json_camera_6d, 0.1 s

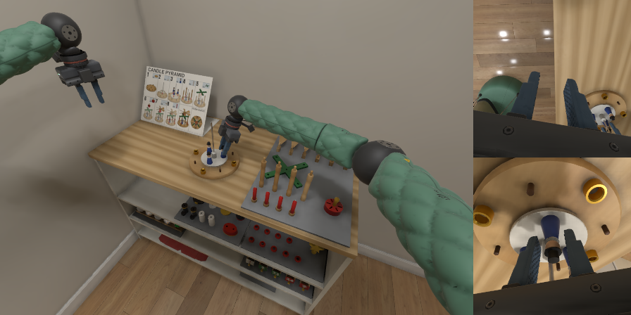R -60 -33 932, -33 79 52, 36 61 -70, 31. L -484 -192 723, 0 76 65, 63 -50 59, 31. Base. Head 11 40. Camera 645, 0 -76 -65
{"right": {"position": [-0.060, -0.033, 0.932], "rotation": [0.872, 0.043, 0.487, 0.362, 0.613, -0.702], "gripper": 0.031}, "left": {"position": [-0.484, -0.192, 0.723], "rotation": [-0.776, -0.410, 0.480, 0.631, -0.502, 0.591], "gripper": 0.031}, "base": [0.000, 0.000, 0.000], "head": [0.196, 0.695]}

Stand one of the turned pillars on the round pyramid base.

{"right": {"position": [-0.058, -0.044, 0.924], "rotation": [0.873, 0.042, 0.487, 0.362, 0.614, -0.701], "gripper": 0.031}, "left": {"position": [-0.484, -0.192, 0.723], "rotation": [-0.776, -0.410, 0.480, 0.631, -0.503, 0.591], "gripper": 0.031}, "base": [0.000, 0.000, 0.000], "head": [0.195, 0.695]}
